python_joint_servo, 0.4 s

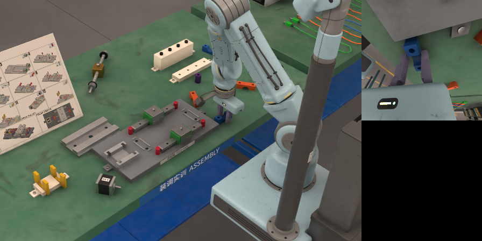R joints -22 35 -38 140 56 27 14, 386 -54 19, 0 0 -100, 100 -5 0, 27. Torso joints 524. Base. Camera -554 1141 1217, 53 -56 -63, -70 -71 4
arm.servo_j([-0.381, 0.609, -0.669, 2.443, 0.977, 0.477, 0.244])
arm.gripper.move(0.027)
torso.move(0.524)
base.move(0.000, 0.000, 0.000)

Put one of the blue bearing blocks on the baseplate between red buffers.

arm.servo_j([-0.381, 0.609, -0.664, 2.447, 0.994, 0.461, 0.240])
arm.gripper.move(0.000)
